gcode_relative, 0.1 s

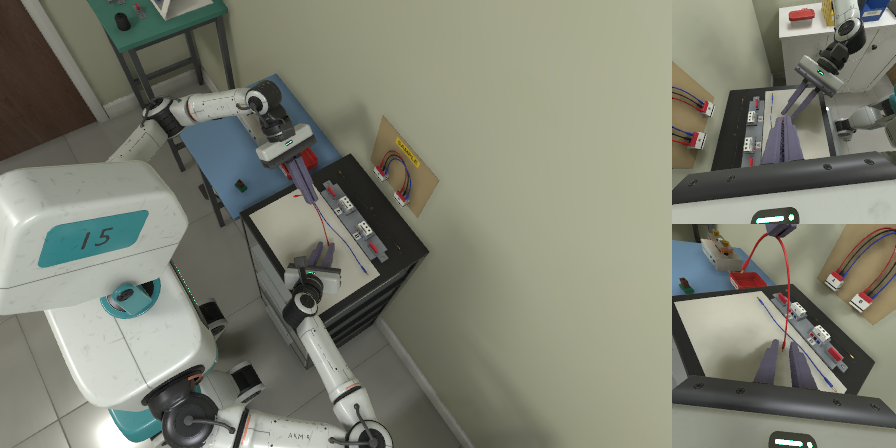R 490 -22 42, 65 52 -56, 71 -67 20, 21. L 493 65 185, 6 -68 -73, -100 -9 0, 3. Base. Camera 191 -350 1128, 30 31 -90, 83 -56 8

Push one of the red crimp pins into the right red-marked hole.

T1 G91 G1 X3.2 Y2.8 Z-2.7 A0.2 B-0.1 C0.0 S20.5
T2 G91 G1 X0.0 Y0.0 Z0.0 A0.0 B0.0 C0.0 S6.0
